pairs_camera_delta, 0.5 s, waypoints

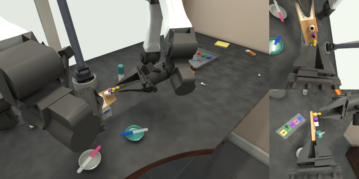R -94 27 445, 38 21 90, 87 -41 -27, 8. L -44 -8 515, -87 41 27, -35 -91 25, 21. Camera 447, 0 -79 -61

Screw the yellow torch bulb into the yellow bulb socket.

R: position x=+0 y=+0 z=+0 rotation rx=-0.1 ry=+0.0 rz=+0.0 grip=-8 | L: position x=+0 y=+0 z=+0 rotation rx=-3.1 ry=+1.6 rz=+0.9 grip=-17
